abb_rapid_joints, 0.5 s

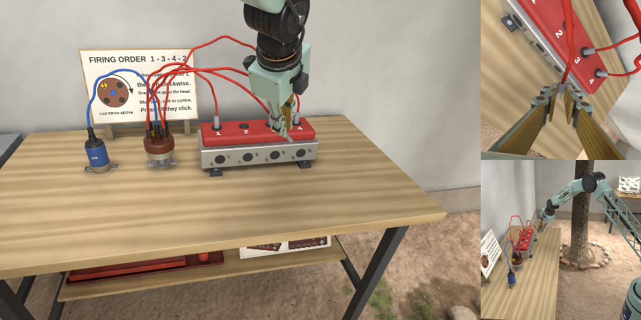R joints 46 51 79 11 24 -96, 801 -756 199, 38 -27 -88, 56 -70 45, 16. Torso joints 157. Base. Camera 149 -496 569, 80 -17 -58, -19 -98 3
MoveAbsJ [45.8,50.7,78.6,11.4,23.7,-95.6], vmax, fine, tool0;
g_MoveTo 15.7;
Set_torso [157.1];
Set_base [0.0,0.0,0.0];

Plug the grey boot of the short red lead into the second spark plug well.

MoveAbsJ [47.2,51.0,79.9,39.7,26.2,-104.0], vmax, fine, tool0;
g_MoveTo 0.1;
Set_base [-0.1,0.0,0.0];
